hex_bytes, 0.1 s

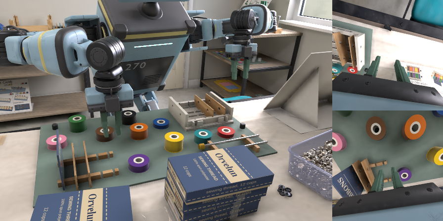R -135 364 619, 0 100 0, 94 0 35, 22. L 295 328 999, 6 99 -16, 94 0 35, 40. Base. Camera 454, 1 44 90, 100 -2 0

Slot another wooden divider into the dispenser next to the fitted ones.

79470E803800800800CD2800800800800800800A1E800800800
